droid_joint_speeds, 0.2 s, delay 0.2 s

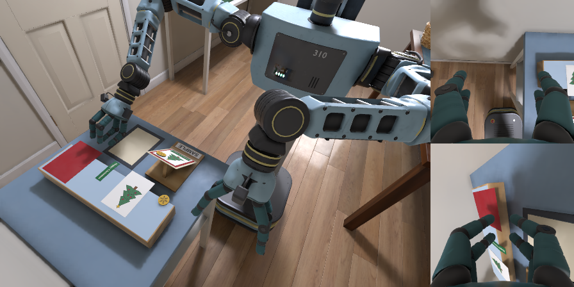R joints 3 105 -35 115 -157 21 89, 508 -469 71, 77 -8 -63, -62 16 -77, 24, tips 19 -20 131, 19 20 131, -19 20 131, -19 -20 131. L joints 104 11 -97 73 -99 76 -28, 611 4 202, 45 -2 -89, -4 -100 0, 112, tips 19 66 131, 19 -66 131, -19 -66 131, -19 67 131. Torso joints 619. Base. Camera 784 18 605, -62 -24 -75, -45 89 9

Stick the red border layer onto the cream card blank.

[0.09, -0.16, -0.08, -0.19, -0.09, -0.13, -0.17, 0.79, 0.000, 0.000, 0.000, 0.000, 0.000, 0.000, 0.000, 0.000, 0.000, 0.000, 0.000, 0.000, 0.00, 0.00, 0.00, 0.00, 0.00, 0.00, 0.00, 0.00, 0.000, 0.000, 0.000, 0.000, 0.000, 0.000, 0.000, 0.000, 0.000, 0.000, 0.000, 0.000, 0.001, 0.000, 0.000, 0.00]
